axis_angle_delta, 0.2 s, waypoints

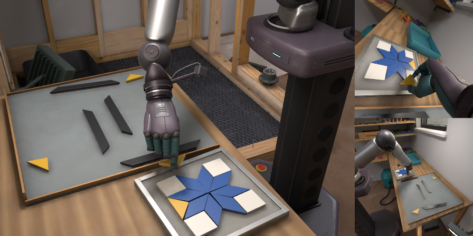R 521 227 67, -1 16 -99, 32 94 15, 12, tips 15 28 125, 15 66 126, 7 43 69, -10 41 61, -21 40 55. Base. Camera 794 858 650, -34 -75 -57, -91 41 0

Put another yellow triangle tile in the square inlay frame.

position: -3.2 1.3 -0.8; rotation: 0.76 0.21 0.62 0.9; gripper: 0.0; thumb: 0.1 0.8 -0.2; index: 0.1 -0.6 -0.2; middle: 0.0 0.0 0.0; ring: 0.0 0.0 0.0; little: 0.1 0.0 0.1
base: 0.0 0.1 0.0
